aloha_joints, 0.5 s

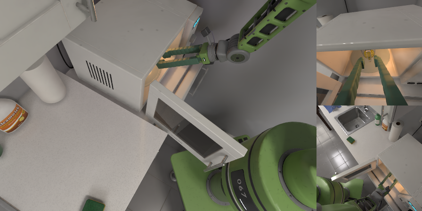R joints 85 46 123 -55 -46 11, 311 -594 1029, 63 -48 -61, -61 -79 0, 42. Torso joints 148. Camera 559 -89 1678, -22 -40 -89, -95 27 12
[1.481, 0.808, 2.140, -0.957, -0.799, 0.199, 0.30, 0.148]

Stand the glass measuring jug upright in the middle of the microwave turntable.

[1.584, 0.676, 2.263, -1.083, -0.811, 0.229, 0.36, 0.148]
